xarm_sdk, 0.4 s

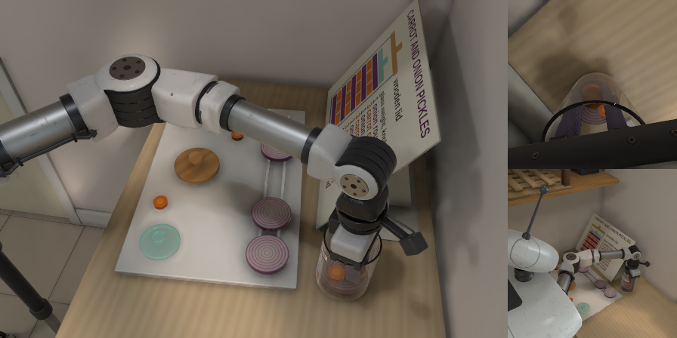R 872 133 63, 12 -4 -99, -39 -92 -1, 27. Base. Camera 765 -260 717, -11 66 -75, 99 15 -1
arm.set_servo_cartesian([872.1, 132.7, 63.1, -179.6, -7.5, -22.9])
arm.set_gripper_position(212)
base.move(0.0, 0.0, 0.0)

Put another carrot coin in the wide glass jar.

arm.set_servo_cartesian([873.2, 132.6, 55.1, -179.5, -7.6, -22.9])
arm.set_gripper_position(328)
